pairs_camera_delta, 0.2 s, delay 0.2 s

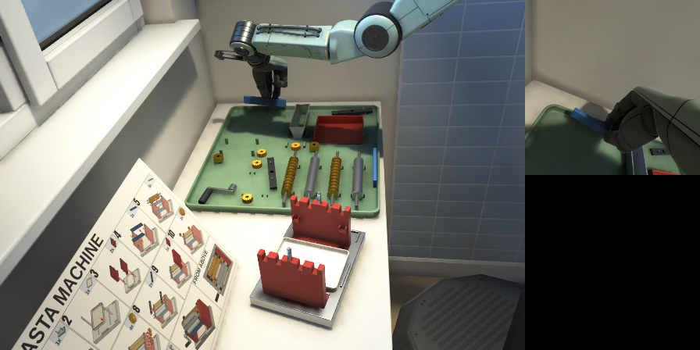R 23 -232 1418, 11 81 58, 46 -56 69, 2, tips 19 45 148, 31 65 150, 9 67 149, -14 50 69. Base. Camera 720, -11 -80 -59

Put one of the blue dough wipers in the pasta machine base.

position x=+0 y=+5 z=-17 rotation rx=-0.3 ry=-2.0 rz=-1.5 grip=-2 thumb thumb_x=+5 thumb_y=+34 thumb_z=-16 index index_x=-4 index_y=-18 index_z=-7 middle middle_x=-2 middle_y=-15 middle_z=-8 ring ring_x=+0 ring_y=+1 ring_z=-2 | base forward=+0 left=+0 turn_left=+0.0
